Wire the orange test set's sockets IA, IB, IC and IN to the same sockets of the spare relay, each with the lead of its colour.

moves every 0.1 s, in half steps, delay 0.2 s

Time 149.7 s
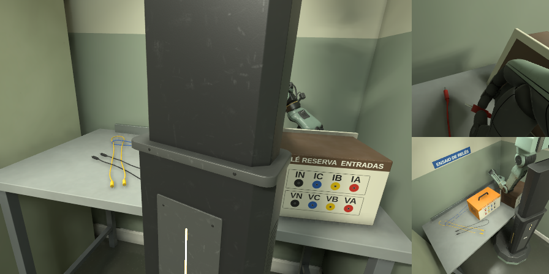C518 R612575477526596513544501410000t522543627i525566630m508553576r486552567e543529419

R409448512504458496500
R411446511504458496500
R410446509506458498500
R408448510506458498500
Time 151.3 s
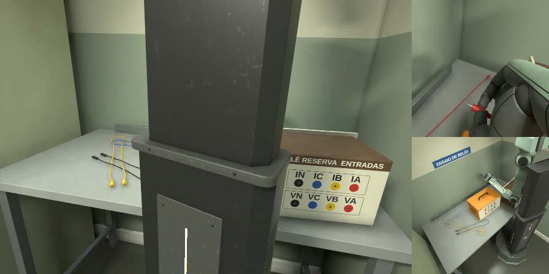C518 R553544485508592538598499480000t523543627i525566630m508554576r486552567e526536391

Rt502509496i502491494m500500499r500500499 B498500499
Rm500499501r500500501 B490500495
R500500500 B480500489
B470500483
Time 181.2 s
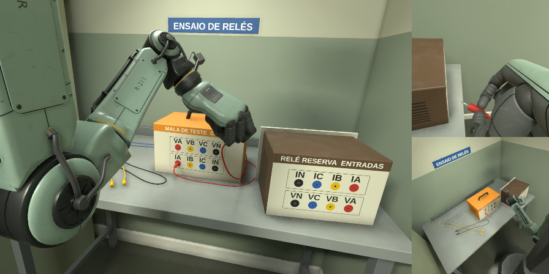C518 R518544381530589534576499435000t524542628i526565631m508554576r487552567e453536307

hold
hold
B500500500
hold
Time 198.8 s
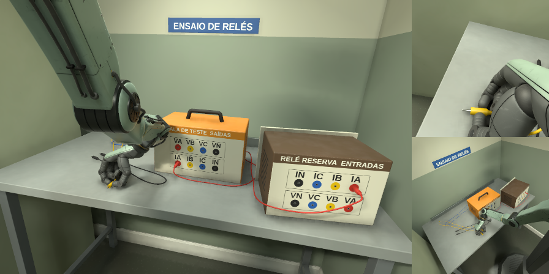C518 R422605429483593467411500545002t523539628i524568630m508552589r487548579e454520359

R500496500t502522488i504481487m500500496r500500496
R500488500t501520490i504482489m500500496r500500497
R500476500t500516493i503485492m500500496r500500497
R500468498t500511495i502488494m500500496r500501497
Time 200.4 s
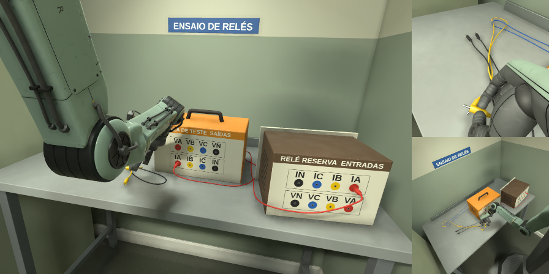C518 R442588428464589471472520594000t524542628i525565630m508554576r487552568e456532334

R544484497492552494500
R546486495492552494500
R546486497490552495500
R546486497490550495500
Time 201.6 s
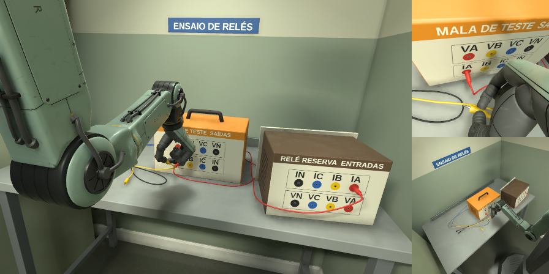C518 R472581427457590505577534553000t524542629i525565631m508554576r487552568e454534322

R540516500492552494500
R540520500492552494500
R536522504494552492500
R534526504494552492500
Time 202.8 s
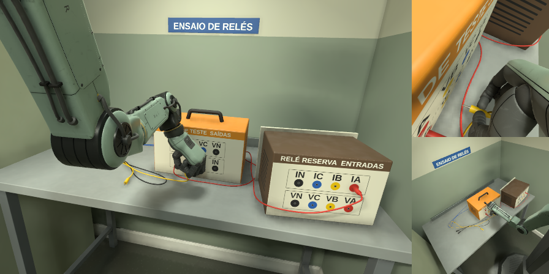C518 R487593434480595523592526470000t524542629i525565631m508554576r487552567e455530340

hold
Rm500500501r500499501
hold
hold
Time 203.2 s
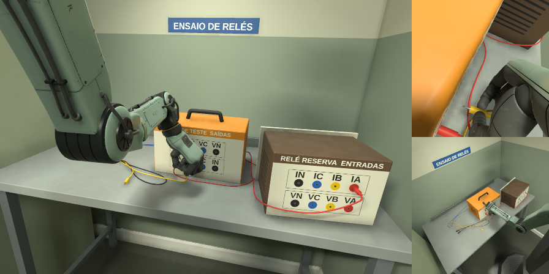C518 R485594436481595523592526470000t523541629i525565631m508554574r487553566e454528343

hold
R502498502506502498500
R504498504512506495500
R504498504514508495500
R504498504514506497500
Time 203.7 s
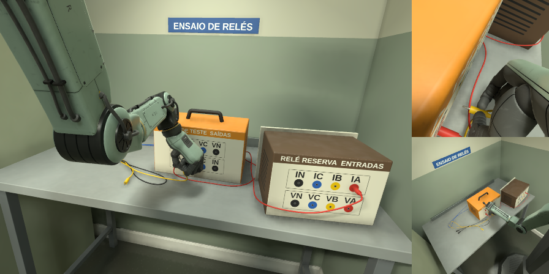C518 R486593437482595526592526469000t523541629i525565631m508554575r487552567e454529343

R504498504510502497500
hold
R500500500
hold
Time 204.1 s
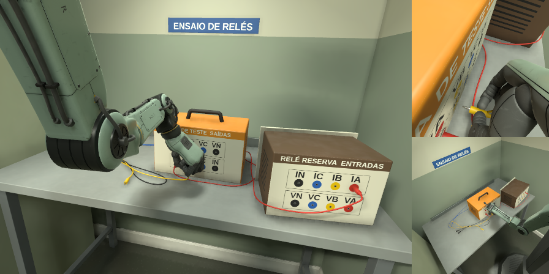C518 R487593438485593534591526468000t523541629i525565631m508554575r487552567e454530339

hold
R500500504498500500500
R502500508496500500500
R505500510
R505500512
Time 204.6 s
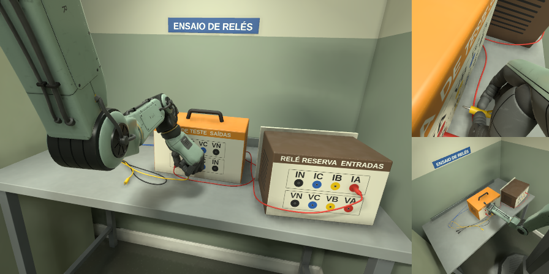C518 R487593439485593533591526468000t523541629i525565631m508554575r487552567e454530340

R503500512
R500500508
R500500506
R502500506
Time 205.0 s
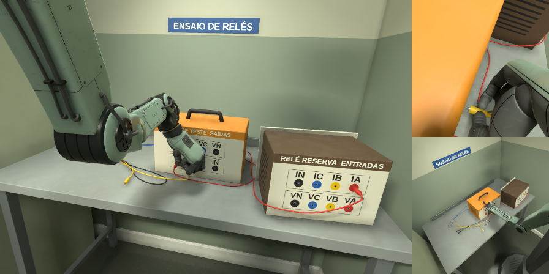C518 R488593441485593533591526468000t523541629i525565631m508554575r487552567e454529343

R502500506
Rt501514493i503487492
Rt502516491i504484490m500500501
Rt502519489i504482488
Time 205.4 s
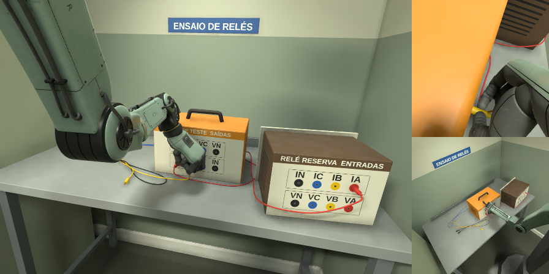C518 R488593442485593533591526468000t522541629i525565631m508554575r487552567e454528344

Rt503521488i505480486
Rt503525485i505477483
R502500508t504526484i506476482
R505500514
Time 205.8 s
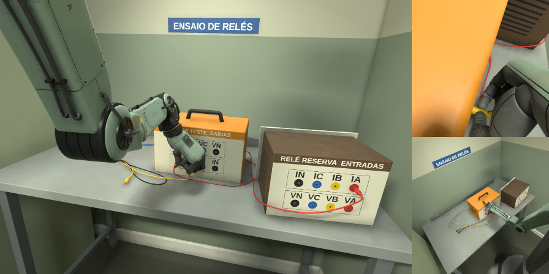C518 R488593442485593533591526468000t522542629i525565631m508554576r487552567e454528344

R505500518
R505502518
R507500522
R507498524
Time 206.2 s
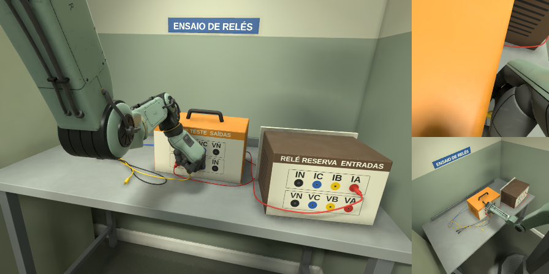C518 R488593443485593532591525468000t522542629i525565631m508554576r487552567e455527346

hold
R505500520
hold
hold
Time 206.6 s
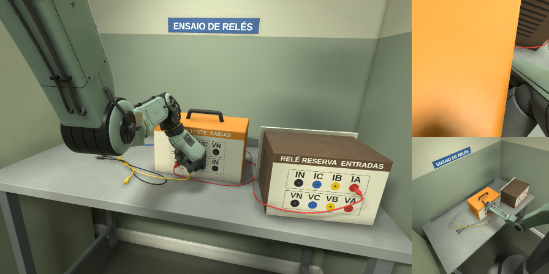C518 R488593445485593532591525468000t520542628i525565632m508554576r487552567e455527348

R502498504t503513493i503487492
R500498494t499500500i500499500
R501490490t500499500i500501500
R501480484
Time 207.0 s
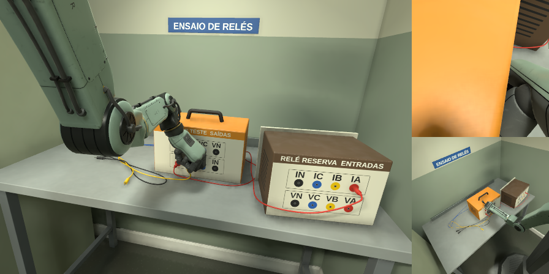C518 R488593445485593533591526468000t521542629i525565632m508554576r487552567e455527347

R500472474t500499499i500501499
R500468466t500498500i500503500m500499502r500499502
R497470456t501495500i499508499m500499506r500498506
R493478448t501494500i499509499m500500507r500497509
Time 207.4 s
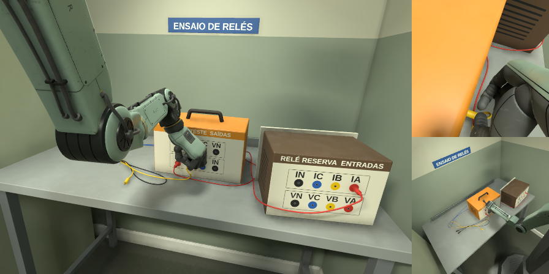C518 R489587439485593533591526468001t520540628i525567631m508554576r487551567e454529342

R491486452t501496500m500500507r500497508
R494492464t501499500m500500507r500499506
R497496482t501502500m500499506r500500504
hold
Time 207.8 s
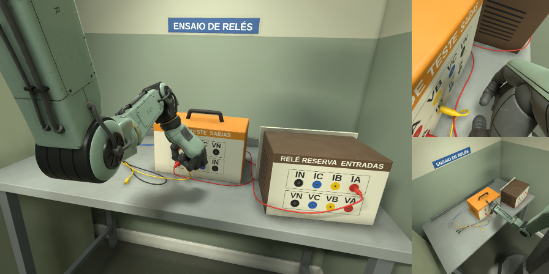C518 R487584430485593533591526468010t521535628i524575631m508554584r487548576e453532334

hold
hold
Rm500500501
R494498498500494502500t500496500i499504500
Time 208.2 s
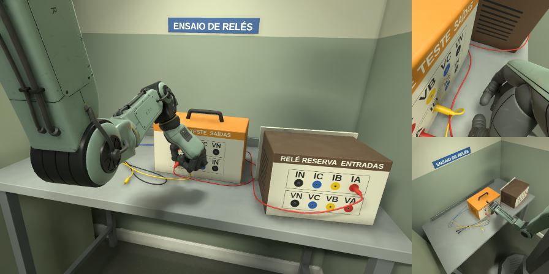C518 R487584429485593533591526468008t522537628i524576631m508553589r487548579e453532332

R484496501498480504500t500492501i499507500
R474496504496466504500t500491502i499508500
R464494506496454506500t500495500
R458492507498446506500i500502500
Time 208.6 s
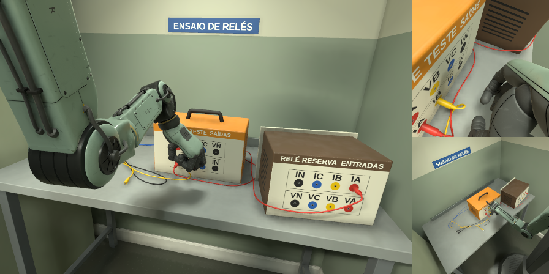C518 R483583429479593529594527481018t522531629i523582631m508553590r487548579e453533330

R456490507500444506500
R454494505500444506500
R454496505500444506500
R452498503500444504500
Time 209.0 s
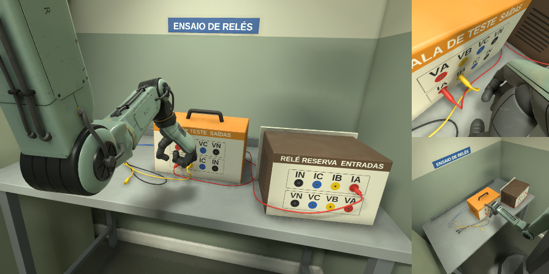C518 R474581430467593518594531516020t522529629i523584631m508553590r487548579e452533328

R452500503500444504500
R452504503502444506500
R454506501504444506500
R454510499504444504500
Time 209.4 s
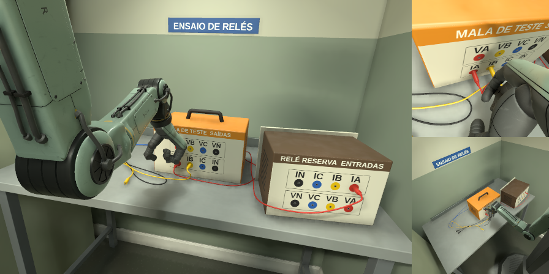C518 R463581430460592501578533554020t522529629i523584631m508553590r487548579e452534326

R452512501506444504500
R452512501508444504500
R454514501510444503500
R454516503512446503500
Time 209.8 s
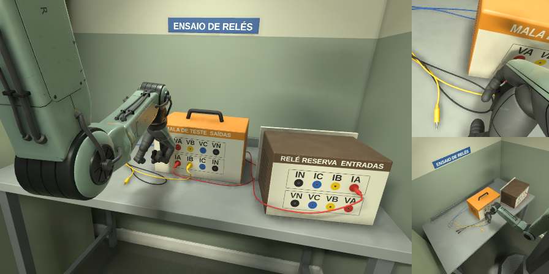C518 R453583430460591487547532582020t522529629i523584631m508553590r487548579e452534326

R454516503512446503500
R456516505512446503500
R458516505512444503500
R462518508512444503500
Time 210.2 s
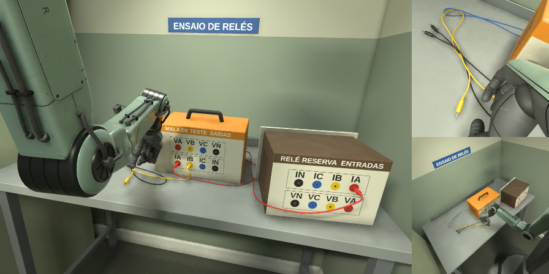C518 R443587430466592479508525597020t522529629i523584631m508553590r487548579e452534327

R467518512512446503500
R475516518512446505500
R487514525514446505500
R500514528514450505500
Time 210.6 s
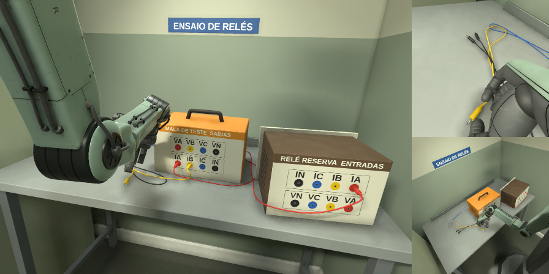C518 R435591432475593475466516593020t522529629i523584631m508553590r487548579e453532333

R510512529512458507500
R518508527510468507500
R519504521508478508500
R515502511506486506500
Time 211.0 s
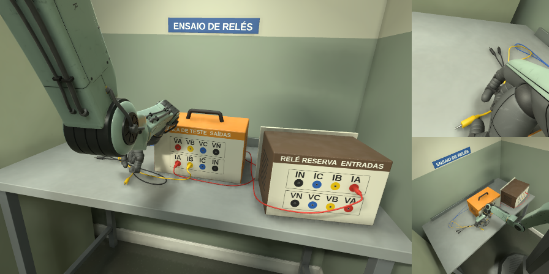C518 R436594439479595476433504574020t522529629i523584631m508553590r487548579e457525350

R506500504
hold
hold
R500500500
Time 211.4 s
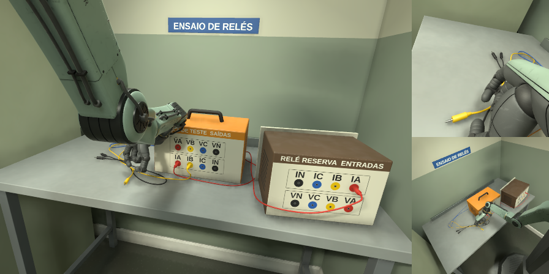C518 R438594441478595478429500570020t522529629i523584631m508553590r487548579e459523354

R496506494500496500500
R487518485500488500500
R481526477500482500500
R479528477500482500500
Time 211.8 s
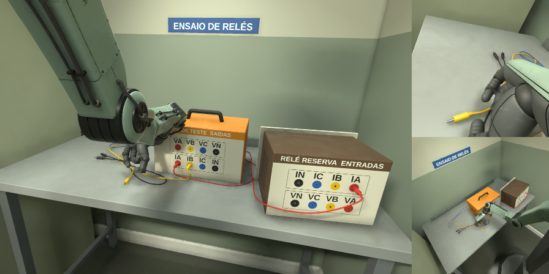C518 R437595440479595477427500568020t522529629i523584631m508553590r487548579e459523354

R485526483500486500500
R494526492
R500524498
R500518500
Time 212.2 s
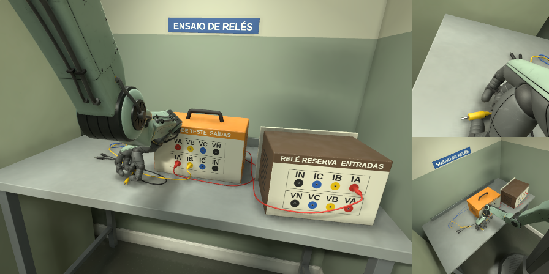C518 R434601436482595475419500559020t522529629i523584631m508553590r487548579e458523355

R500512500
hold
hold
Rt500501500i500499500
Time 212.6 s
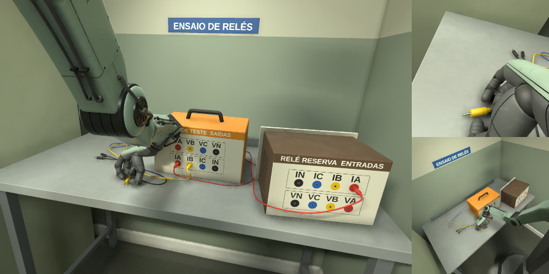C518 R434604436481595475419500559020t522529628i523584630m508553590r487548579e458521357

Rt500505500i500495500
hold
Ri500496501
Ri500496501
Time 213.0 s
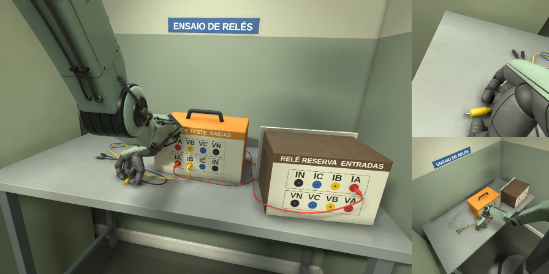C518 R434605436482595475419500559017t523531628i523581630m508553590r487548579e458522357

Ri500496501
Rt499502500i500495500
Rt500503500i501495500
Rt500504500i501495500
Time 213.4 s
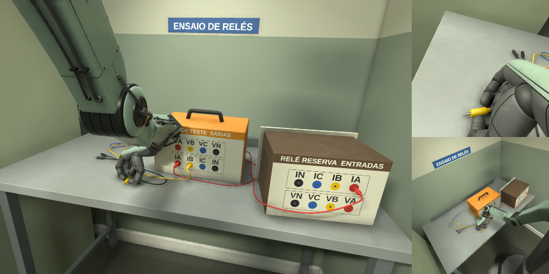C518 R434605436481595475419500559011t523534628i523576630m508553590r487548579e458522357

Ri501495501
Rt499503501i500495500
Rt499502499i500497498
Rt501512495i502489493m500500497r500500497
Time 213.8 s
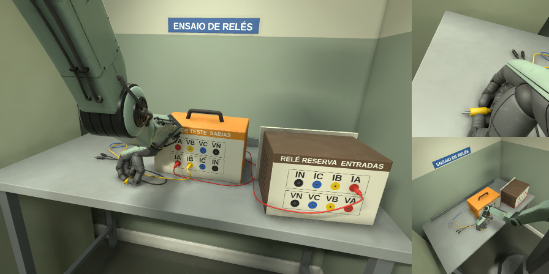C518 R434605436481595475419500559004t523537628i525569631m508553590r487548579e458522357

Rt502520490i504482488m500499496r500500496
Rt503522489i504482488
R500492500t502520490i504482490m500500496r500500497
R500482500t501516493i503485493m500500496r500500497
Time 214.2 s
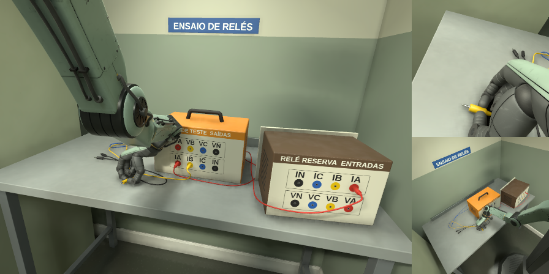C518 R434605436482595475419500559000t523542626i525566628m508552586r487548576e458522357

R500472500t500511495i502488495m500500496r500500497
R504466496500502500500t500508496i501492496m500500496r500501497
R527466480498512498500m500500496r500501497
R554468461494524496500t501510495i502490495m500500496r500501497
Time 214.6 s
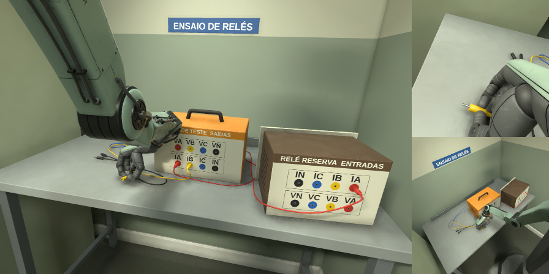C518 R434600436482595475419500559000t523542628i525566630m508552582r487548573e458523355

R571468450494534496500t501513493i502488493m500500497r500501497
R579466445494538494500t502517491i503485490m500501497
R583466443494540494500t502519489i504483488r500501498
R585468443494540494500t502521488i504481487m500502499r500502499
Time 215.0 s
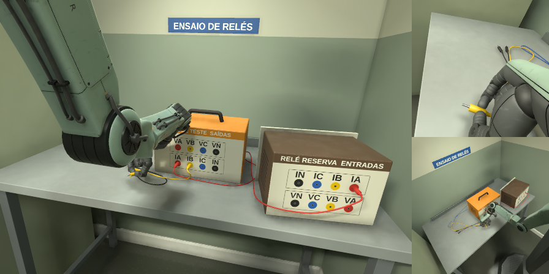C518 R448592426479595476436505577000t523542628i525566630m508553577r487550569e459531337

R587472443492542492500t502522487i504480486
R587474443492544492500t503524486i505477485
R589478443492544492500
R589482441490544493500
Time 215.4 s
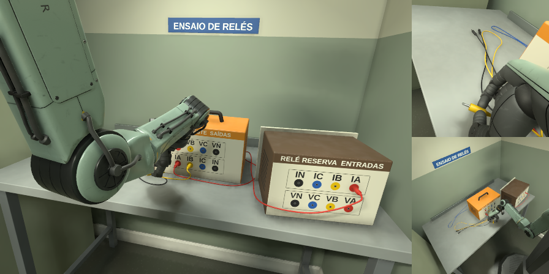C518 R464586415476595479460510591000t523543628i525566630m508554576r487552568e458534325

R589484441490544493500
R591486442492542492500
R593488442492544492500
R591490442490544493500
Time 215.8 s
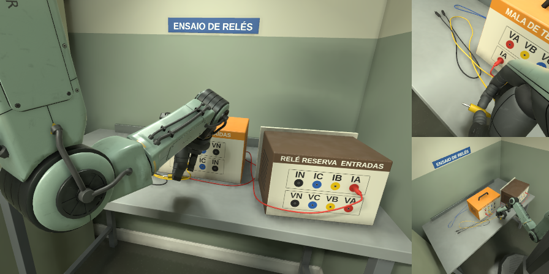C518 R485581400474595483497517598000t523543628i525565630m508554576r487552568e455536313

R591490442490544493500
R591490442491544490500
R591492440491546490500
R591492440491548490500
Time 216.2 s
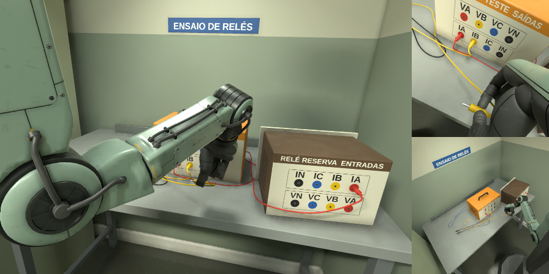C518 R503579389473595486526522594000t523543628i525565630m508554576r487552568e454536310

R591492440493548488500
R593492442495550486500
R593494448497550484500
R596496456499552482500
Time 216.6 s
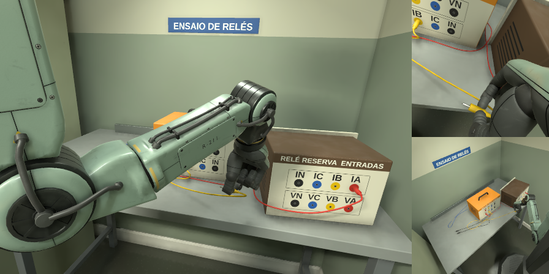C518 R522577376475596491559523577000t523543628i525565630m508554576r487552568e453536308

R596496466503552478500
R595498474504550474500
R595498482506548472500
R597498488508546469500
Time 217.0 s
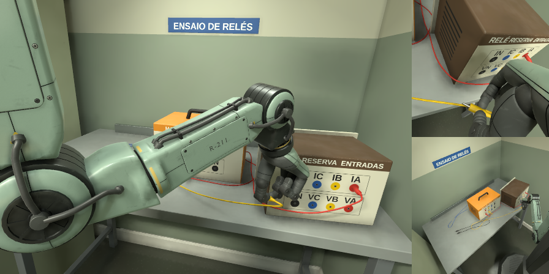C518 R543576368486599500587512549000t523543628i525565630m508554576r487552568e454536308

R600500490510546469500
R600500492512546469500
R602500494514544469500
R600502496514540469500
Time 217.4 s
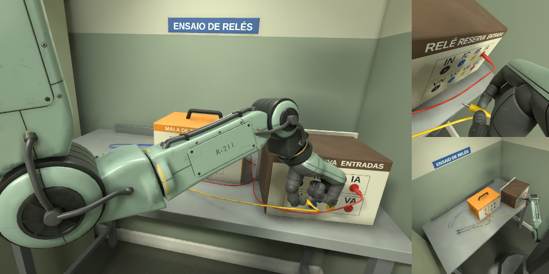C518 R565576365508599509598491515000t523543628i525565630m508554576r487552568e456536309

R592502496514534471500
R574502500513528477500
R541504512507516486500
R508502528
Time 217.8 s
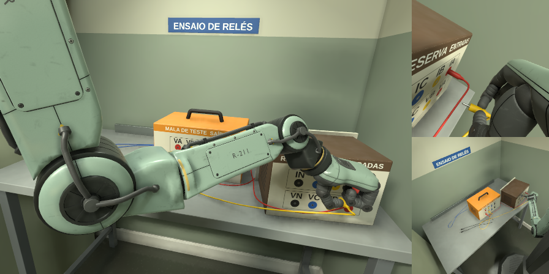C518 R586576364530594514595471486000t523543628i525565630m508554576r487552568e464535313

R492502531t502523486i505479486
R494500528500500498500t502519489i504482489m500500498r500500499
R497502518t501515492i503486492m500501497r500501497
Rt500511494i502489494r500501498
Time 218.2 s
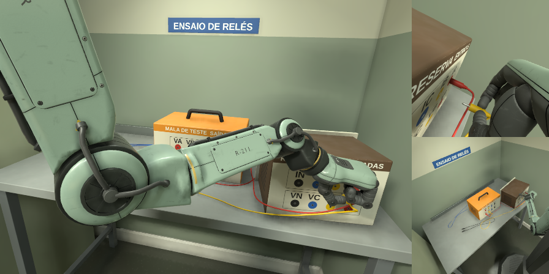C518 R589576369535592514593467481000t523543628i525565630m508554576r487552568e467534316

Rm499500500
Rm500499501r500500501
hold
hold
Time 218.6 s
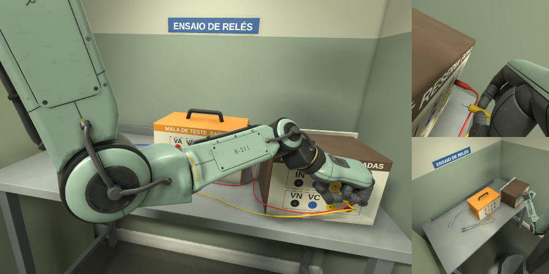C518 R589577371536592514593467481000t523542628i525565631m508555574r487553566e467534317

R505500522502500500500
R510498539
R508498536502502500500
R503500522
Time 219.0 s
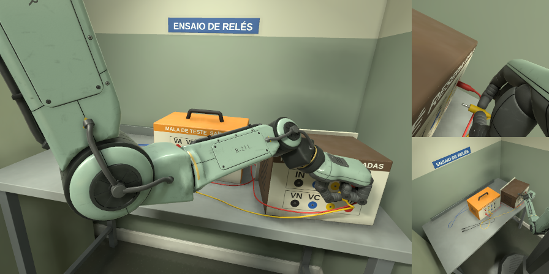C518 R589577374536592515592467481000t523542628i525565631m508554574r487553567e468533318

R501500512
R500498508
R500498506
R500500508
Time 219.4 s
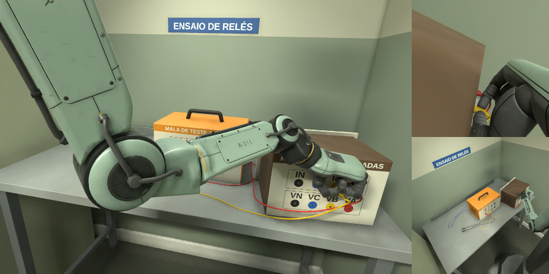C518 R590577378536592515592467480000t523542628i525565631m508554574r487553567e471532321

hold
hold
Rt502514492i503487492m500500501r500499501
Rt502517491i503485491
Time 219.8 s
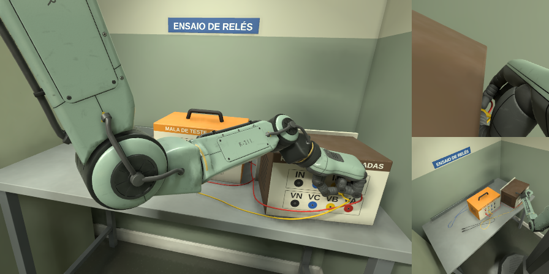C518 R590577379536592515592467479000t523542628i525566631m508554574r487553567e472532322

R500500502t502520488i504481488
R500500506t503522486i505479486
R503500512t503525484i505477484
R503500516
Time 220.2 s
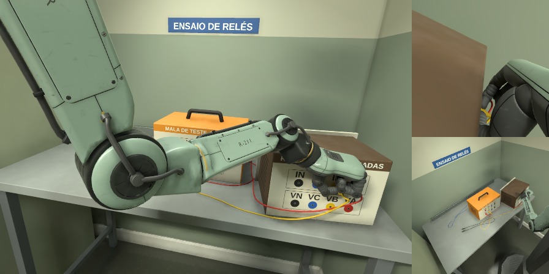C518 R590577379536592515592468479000t523542628i525565631m508554575r487552567e472532322

R503500518
R503498520500498500500
R503498522
hold
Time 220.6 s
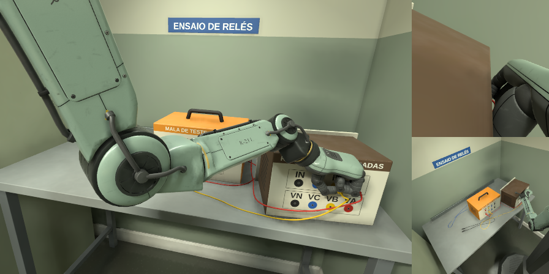C518 R591577381536592515592468480000t522543628i525565631m508554575r487552567e473532323

R501498516
hold
hold
R500498504t503513493i503487493
R500496494t501500500i500499500
